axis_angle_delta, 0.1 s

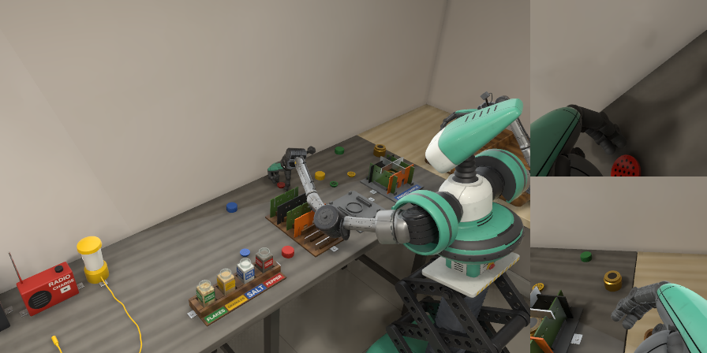R 375 -395 207, 5 63 -78, 99 -12 -3, 60, tips 16 9 125, 24 84 125, 6 84 125, -10 41 66, -22 39 59. L 734 211 16, -1 0 -100, -100 -1 1, 54, tips 15 -12 124, 24 -81 125, 7 -82 125, -10 -40 66, -21 -39 60. Base. Camera -500 1246 1130, 66 -51 -56, -61 -79 0

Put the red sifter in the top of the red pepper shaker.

right gripper: 6.0; thumb: 0.0 -0.1 0.0; index: 0.0 -0.1 0.0; middle: 0.0 0.0 0.0; ring: 0.0 0.0 0.0; little: 0.1 0.0 0.0
left position: 0.0 0.0 -0.6; gripper: 5.4; thumb: 0.0 0.0 0.0; index: 0.0 0.0 0.0; middle: 0.0 0.0 0.0; ring: 0.0 0.0 -0.1; little: 0.0 0.0 -0.1
base: 0.0 0.0 0.0
